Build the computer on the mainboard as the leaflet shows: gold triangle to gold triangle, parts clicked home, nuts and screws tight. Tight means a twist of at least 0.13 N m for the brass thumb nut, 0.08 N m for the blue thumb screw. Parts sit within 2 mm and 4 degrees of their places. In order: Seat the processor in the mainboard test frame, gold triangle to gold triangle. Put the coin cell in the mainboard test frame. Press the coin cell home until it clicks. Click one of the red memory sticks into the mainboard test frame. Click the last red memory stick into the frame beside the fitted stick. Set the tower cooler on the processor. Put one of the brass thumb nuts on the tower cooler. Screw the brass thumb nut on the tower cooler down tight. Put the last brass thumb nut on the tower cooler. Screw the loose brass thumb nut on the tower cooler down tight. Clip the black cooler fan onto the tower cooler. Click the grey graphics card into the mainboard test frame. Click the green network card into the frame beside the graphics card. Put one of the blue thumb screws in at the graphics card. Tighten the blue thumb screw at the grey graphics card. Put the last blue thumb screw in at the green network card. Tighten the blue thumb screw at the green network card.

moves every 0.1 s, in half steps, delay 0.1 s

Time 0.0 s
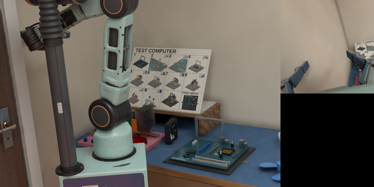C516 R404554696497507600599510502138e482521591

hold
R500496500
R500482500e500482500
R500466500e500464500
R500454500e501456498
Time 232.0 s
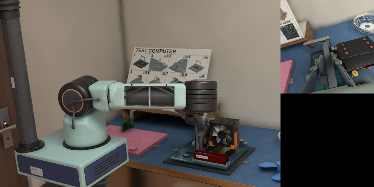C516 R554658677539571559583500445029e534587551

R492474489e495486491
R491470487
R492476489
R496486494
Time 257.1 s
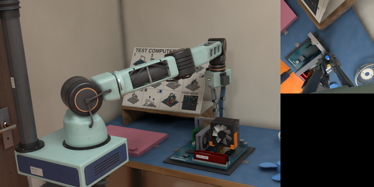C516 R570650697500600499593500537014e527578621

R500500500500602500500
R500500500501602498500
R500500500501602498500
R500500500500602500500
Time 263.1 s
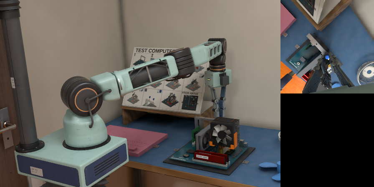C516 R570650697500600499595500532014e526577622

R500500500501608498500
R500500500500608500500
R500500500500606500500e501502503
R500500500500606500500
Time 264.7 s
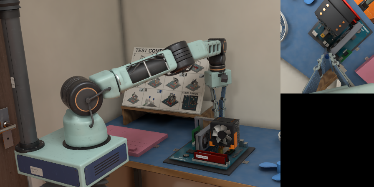C516 R570650697500600499402500478014e525573622

R500500500500580500500
R500500500500548500510
R500500500500508500507
R500500500500472500500
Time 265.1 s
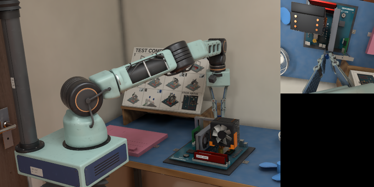C516 R570650697500600499401500515021e525573622

R500500500500434500500
R500500500500408500500
R500500500500396500500
R500500500500392500500
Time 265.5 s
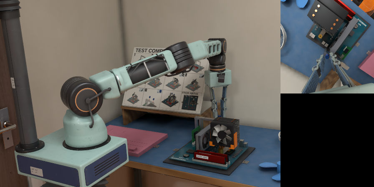C516 R570650697500600499411500454021e525574622

R500502500500394500500
R500500500500394500500
R500500500500392500500
R500500500500394500500
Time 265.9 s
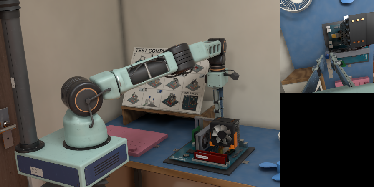C516 R570650697500600500472500404021e526575621

R500500500500392500500
R500500500500394500500
R500500500500392500500
R500500500500392500500
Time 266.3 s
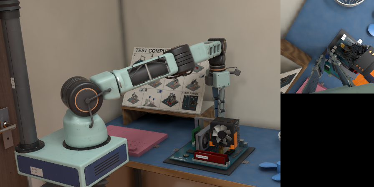C516 R570650697500600500550500414021e526576621

R500500500500394500500
R500500500500394500500
R500500500500392500500
R500500500500392500500
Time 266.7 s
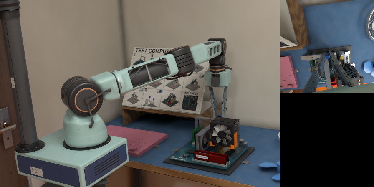C516 R570650697500600500597500477021e527577621

R500500500500392500500
R500500500500392500500
R500500500500394500500
R500500500500394500500
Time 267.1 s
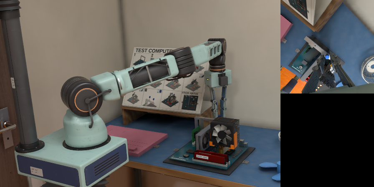C516 R570650697500600500584500555021e527577620

R502500501498392499500
R502500501498394499500
R499500502499394502500e499512502
R498500499499398502500
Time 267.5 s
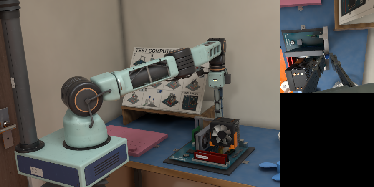C516 R570650697500600499518501598021e527579621

R500502500500422500500
R500502500500450500500
R500500500500474500500
hold
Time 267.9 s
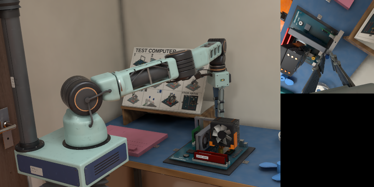C516 R570650697500600499476501597021e527579621

hold
R500500500500518500490
R500500500500538500500
R500500500500566500500
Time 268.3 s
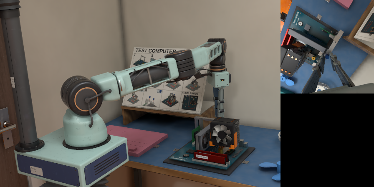C516 R570650697500600499489501599015e527579621

R500500500500592500500
R500500500500604500500
R500500500500608500500
R500500500500608500500
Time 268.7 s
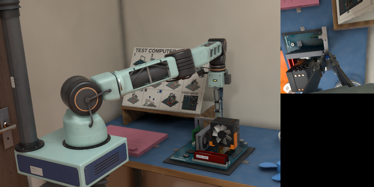C516 R570650697500600499560501580014e527578621

R500500500501606498500
R500500500501606498500
R500500500500606500500
R499500502500606500500
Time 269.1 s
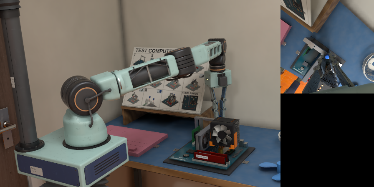C516 R570650697500600500599500512014e527577621

R499500502500606500500e499502502
R500500500500606500500
R500500500500608500500
R500500500500608500500
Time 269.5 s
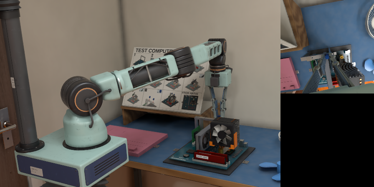C516 R570650697500600500577500436014e526577621

R500500500498608499500
R500500500498606499500
R500500500501606498500
R500500500501606498500
